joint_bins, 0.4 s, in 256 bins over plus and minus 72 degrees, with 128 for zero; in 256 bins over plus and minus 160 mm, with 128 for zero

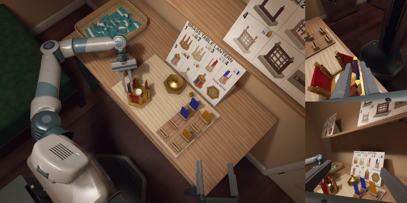R joints 23 33 41 137 -81 88 16, 470 -319 1198, 66 74 -7, 68 -64 -36, 128. L joints 63 59 -65 101 -55 87 -82, 485 246 937, -38 -64 -67, -86 50 0, 24. Torso joints 681. Base. Camera 212 -248 2166, 25 27 -93, 75 -67 0

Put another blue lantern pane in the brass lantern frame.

128 128 128 128 128 128 128 255 130 128 129 129 129 129 130 52 128 128 128 128
